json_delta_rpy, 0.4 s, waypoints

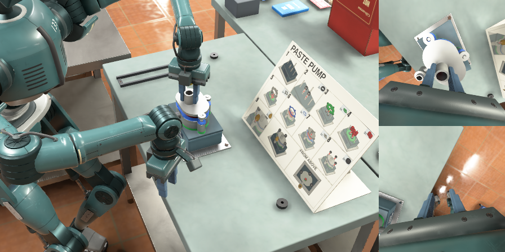R 537 -141 143, 0 0 -100, -7 -100 0, 37. L 456 192 147, 0 0 -100, 100 4 0, 29. Base. Camera 879 -829 1044, -28 68 -68, 92 38 0

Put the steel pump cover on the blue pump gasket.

{"right": {"position": {"x": -0.3, "y": -0.2, "z": -0.2}}, "left": {"position": {"x": -0.1, "y": 0.0, "z": -2.0}, "rotation": {"roll": 0.2, "pitch": -0.4, "yaw": 0.0}, "grip": 0.00}}
